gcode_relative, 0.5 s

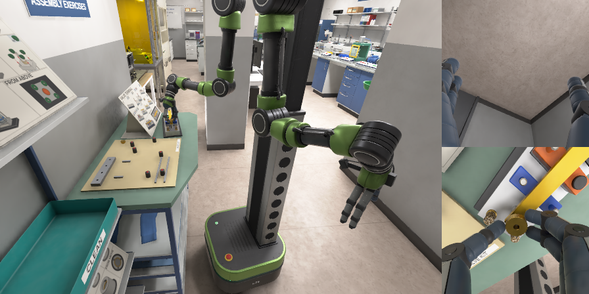R 373 -439 100, 0 -1 -100, -72 -69 1, 23, tips 0 -21 145, 12 20 147, -12 19 147. L -60 576 209, -4 6 -100, -95 -33 2, 126, tips 0 75 145, 12 -74 147, -12 -74 147. Base. Camera 447 871 649, -26 -82 -51, -96 29 2

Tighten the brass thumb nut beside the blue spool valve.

T1 G91 G1 X-0.4 Y0.6 Z0.1 A0.4 B0.2 C13.4 S26.7
T1 M100 (thumb) 0.0 -1.7 1.1
T1 M100 (middle) 0.0 1.9 0.1
T2 G91 G1 X0.4 Y-0.2 Z0.2
